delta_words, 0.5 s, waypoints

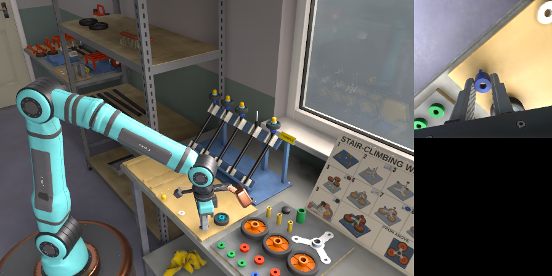R -27 890 971, -1 100 0, -18 0 98, 22. Base. Camera 924, -1 49 87, 100 2 0

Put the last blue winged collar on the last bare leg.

R right 76 up 124 away 128 cw 21 close 11 B500500500
